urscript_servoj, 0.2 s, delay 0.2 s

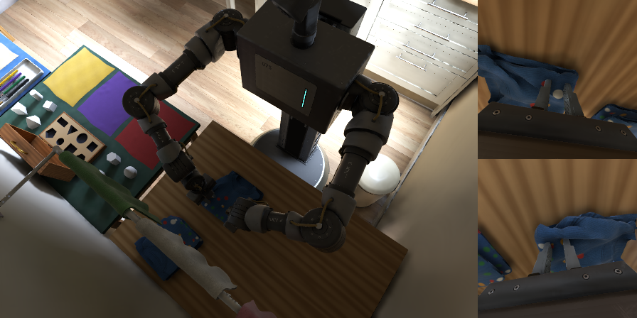R joints 85 16 -109 91 -57 -2 75, 515 -69 820, 0 23 -97, -100 1 0, 23. L joints 86 15 -110 91 -56 -1 75, 517 61 821, 0 -23 -97, 100 0 0, 24. Torso joints 739. Base. Camera 618 267 1949, -25 -28 -93, -60 79 -8
servoj([1.4830, 0.2843, -1.9030, 1.5965, -0.9977, -0.0297, 1.3017]) # right
rq_move(202) # right
servoj([1.4954, 0.2612, -1.9241, 1.5834, -0.9769, -0.0201, 1.3056]) # left
rq_move(199) # left
set_torso([0.739])
set_base([0.000, 0.000, 0.0000])

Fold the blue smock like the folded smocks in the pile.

servoj([1.4566, 0.2766, -1.9113, 1.5680, -0.9814, -0.0398, 1.2788]) # right
rq_move(195) # right
servoj([1.4698, 0.2531, -1.9324, 1.5547, -0.9617, -0.0297, 1.2842]) # left
rq_move(192) # left
set_base([0.000, 0.000, 0.0001])
